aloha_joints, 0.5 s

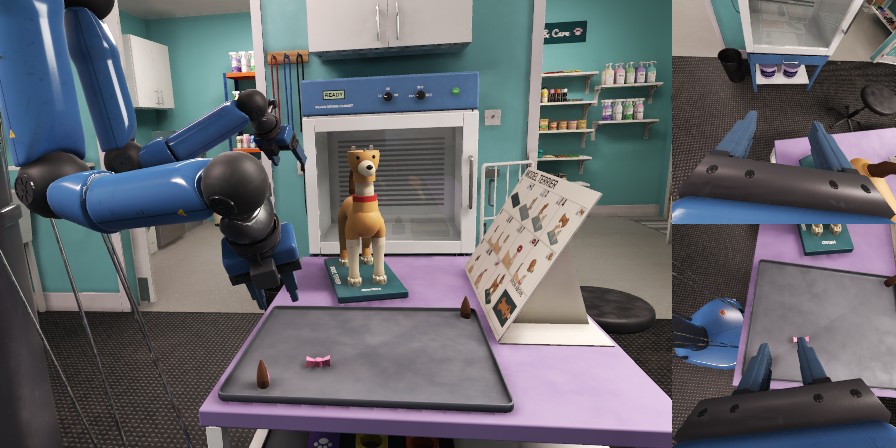R joints 42 -5 103 35 -107 63, 373 -314 146, 24 53 -81, 97 -17 18, 38. L joints -6 0 118 -40 -87 -132, 519 317 295, 47 60 -64, 79 -62 0, 73. Torso joints 841. Base. Camera 286 -963 393, 26 94 -22, 96 -28 -4
[-0.097, 0.000, 2.062, -0.700, -1.510, -2.300, 0.78, 0.735, -0.094, 1.805, 0.616, -1.864, 1.091, 0.40, 0.841, 0.000, 0.000, 0.000]

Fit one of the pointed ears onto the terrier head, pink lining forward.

[-0.096, 0.000, 2.062, -0.699, -1.509, -2.301, 0.78, 0.870, -0.018, 1.492, 0.574, -1.871, 1.009, 0.40, 0.841, 0.000, 0.000, 0.000]
